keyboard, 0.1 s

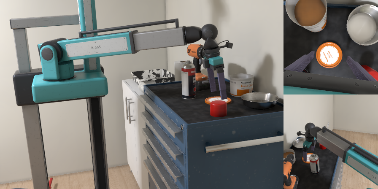R 316 425 1557, 15 99 2, 12 0 -99, 128. Camera 470, -1 26 97, 100 5 0

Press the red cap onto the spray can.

> a4 r11 s19 q1 x11
